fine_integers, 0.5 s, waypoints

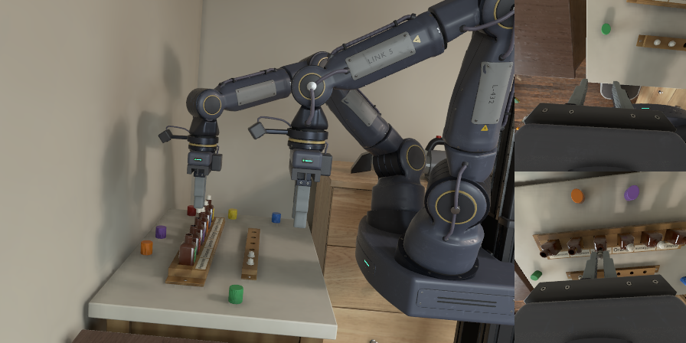R 569 30 120, -1 0 -100, -1 -100 0, 11. L 362 279 172, 0 0 -100, -1 -100 0, 46. Base. Camera 434 1077 383, 1 -99 -17, -100 -2 8
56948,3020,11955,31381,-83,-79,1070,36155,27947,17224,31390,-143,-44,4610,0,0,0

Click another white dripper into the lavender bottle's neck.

57012,2913,11157,31394,-97,-31,0,36167,27945,17219,31397,-145,-52,4610,7,-5,-2
